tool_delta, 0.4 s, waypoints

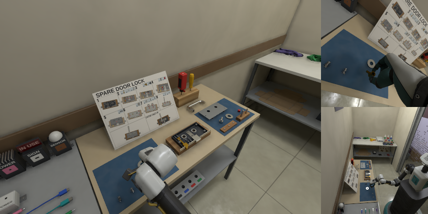R -68 589 349, 0 100 0, -46 0 89, 5, tips 15 33 124, 15 61 125, 7 44 64, -9 41 57, -22 41 51. Base. Camera 1452, -2 61 79, 100 3 0

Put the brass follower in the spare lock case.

R419526480500499501495t501509498i502490497m500501499r500500500l500501499 B500500500
